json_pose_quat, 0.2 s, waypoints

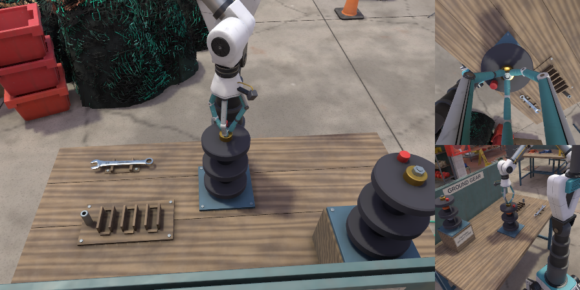R 462 114 289, 0 0 -100, 59 -81 0, 14, tips 0 -13 199, 11 5 199, -13 7 199. Base. Camera 1139 296 971, -65 -20 -73, -29 96 -1
{"arm": {"position": [0.462, 0.114, 0.289], "rotation": [0.000, -0.950, -0.312, 0.001], "gripper": 0.014, "thumb": [0.000, -0.013, 0.199], "index": [0.011, 0.005, 0.199], "middle": [-0.013, 0.007, 0.199]}, "base": [0.000, 0.000, 0.000]}

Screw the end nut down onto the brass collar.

{"arm": {"position": [0.462, 0.113, 0.290], "rotation": [0.001, -0.998, -0.060, -0.001], "gripper": 0.001, "thumb": [0.000, -0.005, 0.197], "index": [0.002, 0.001, 0.196], "middle": [-0.006, 0.001, 0.196]}, "base": [0.000, 0.001, 0.000]}
